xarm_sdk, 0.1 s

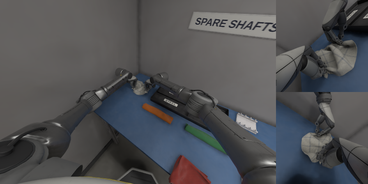R 801 61 19, 2 2 -100, 58 82 3, 0, tips 20 58 129, 30 56 134, 6 61 135, -11 54 132. L 822 205 19, 2 -2 -100, -80 60 -3, 0, tips 17 -42 133, 25 -53 135, 5 -50 135, -11 -51 132. Base. Head 12 44. Camera 139 19 635, 70 15 -70, 21 -98 0
right.set_servo_cartesian([800.7, 60.7, 19.0, 178.2, 0.2, 144.7])
right.set_gripper_position(0)
right.move_thumb(20.2, 57.6, 128.7)
right.move_index(29.7, 55.7, 134.0)
right.move_middle(6.2, 60.6, 135.3)
right.move_ring(-10.9, 54.0, 131.6)
left.set_servo_cartesian([821.8, 205.0, 19.5, -178.1, -0.1, -127.1])
left.set_gripper_position(0)
left.move_thumb(17.3, -42.5, 133.4)
left.move_index(25.4, -53.1, 135.4)
left.move_middle(5.2, -50.3, 134.9)
left.move_ring(-11.1, -51.4, 131.6)
base.move(0.0, 0.0, 0.0)
head.move(12.0, 44.1)

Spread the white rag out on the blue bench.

right.set_servo_cartesian([800.0, 59.1, 19.8, 178.2, 0.1, 144.6])
right.move_thumb(22.2, 79.5, 115.7)
right.move_index(21.2, 39.9, 126.5)
right.move_middle(5.8, 47.9, 129.0)
right.move_ring(-11.0, 53.8, 131.6)
left.set_servo_cartesian([821.7, 204.8, 19.0, -178.1, -0.2, -127.1])
left.move_thumb(22.1, -78.7, 114.2)
left.move_index(18.3, -29.2, 123.1)
left.move_middle(5.5, -39.4, 128.5)
left.move_ring(-11.1, -52.5, 131.6)
base.move(0.1, 0.0, 0.0)
head.move(11.8, 44.2)
